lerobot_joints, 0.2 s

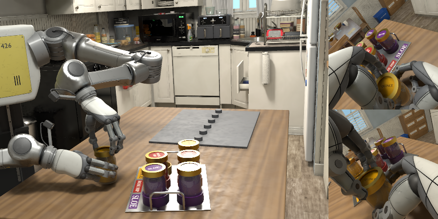R joints 44 23 -66 96 14 -27 110, 615 168 44, -12 88 -47, 99 14 0, 55, tips 13 14 134, 25 85 135, 7 86 135, -11 43 71. L joints 61 50 -69 125 39 -102 108, 614 171 102, 0 0 -100, -89 -45 0, 53, tips 13 -15 134, 26 -84 136, 7 -84 135, -11 -47 60. Torso joints 753. Base. Camera 1614 -246 484, -82 51 -25, 54 84 -6
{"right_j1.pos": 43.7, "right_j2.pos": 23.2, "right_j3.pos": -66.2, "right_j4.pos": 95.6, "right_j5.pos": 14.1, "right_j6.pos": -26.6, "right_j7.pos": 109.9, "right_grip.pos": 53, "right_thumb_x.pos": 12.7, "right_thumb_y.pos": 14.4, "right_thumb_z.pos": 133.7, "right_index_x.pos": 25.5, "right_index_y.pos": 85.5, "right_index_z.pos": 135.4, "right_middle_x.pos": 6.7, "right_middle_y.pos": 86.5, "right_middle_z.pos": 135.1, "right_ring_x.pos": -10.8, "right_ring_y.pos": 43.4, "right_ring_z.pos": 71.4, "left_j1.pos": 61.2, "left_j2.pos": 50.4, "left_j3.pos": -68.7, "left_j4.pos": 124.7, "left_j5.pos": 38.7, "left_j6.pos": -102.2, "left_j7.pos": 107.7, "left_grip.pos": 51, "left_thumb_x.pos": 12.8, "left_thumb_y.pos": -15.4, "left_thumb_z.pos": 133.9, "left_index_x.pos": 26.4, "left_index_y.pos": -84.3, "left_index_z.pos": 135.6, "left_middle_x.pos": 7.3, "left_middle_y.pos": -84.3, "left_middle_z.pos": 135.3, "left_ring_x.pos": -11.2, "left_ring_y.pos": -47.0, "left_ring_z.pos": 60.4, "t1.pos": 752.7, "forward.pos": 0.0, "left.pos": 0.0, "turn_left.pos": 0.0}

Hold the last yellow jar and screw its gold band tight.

{"right_j1.pos": 43.7, "right_j2.pos": 23.2, "right_j3.pos": -66.2, "right_j4.pos": 95.7, "right_j5.pos": 14.1, "right_j6.pos": -26.6, "right_j7.pos": 109.9, "right_grip.pos": 38, "right_thumb_x.pos": 14.6, "right_thumb_y.pos": 44.0, "right_thumb_z.pos": 127.8, "right_index_x.pos": 24.5, "right_index_y.pos": 73.5, "right_index_z.pos": 133.4, "right_middle_x.pos": 6.7, "right_middle_y.pos": 75.3, "right_middle_z.pos": 132.2, "right_ring_x.pos": -10.8, "right_ring_y.pos": 43.4, "right_ring_z.pos": 68.4, "left_j1.pos": 61.3, "left_j2.pos": 50.5, "left_j3.pos": -68.6, "left_j4.pos": 124.8, "left_j5.pos": 38.8, "left_j6.pos": -102.3, "left_j7.pos": 107.7, "left_grip.pos": 36, "left_thumb_x.pos": 10.8, "left_thumb_y.pos": -49.4, "left_thumb_z.pos": 125.9, "left_index_x.pos": 24.5, "left_index_y.pos": -70.6, "left_index_z.pos": 133.5, "left_middle_x.pos": 6.6, "left_middle_y.pos": -66.1, "left_middle_z.pos": 130.2, "left_ring_x.pos": -11.1, "left_ring_y.pos": -47.1, "left_ring_z.pos": 60.4, "t1.pos": 752.8, "forward.pos": 0.0, "left.pos": 0.0, "turn_left.pos": 0.0}
